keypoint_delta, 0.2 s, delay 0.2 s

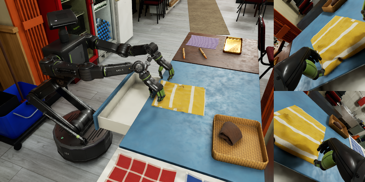R 97 808 1077, 0 100 0, 92 0 -39, 33, tips 15 24 124, 21 72 125, 4 72 125, -12 72 121, -28 74 109. L 174 810 1299, 0 100 1, -93 0 37, 32, tips 15 -23 124, 21 -71 125, 4 -71 125, -13 -72 122, -27 -74 109. Base. Camera 1661, -1 58 82, 100 3 0

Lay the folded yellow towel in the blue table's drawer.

R508532505497501501505499497t500498500i500499500m500499500r500500500l500500500 L497531496496500502504500499t500501501i500500501m500500501r500500500l500500500 B500500500
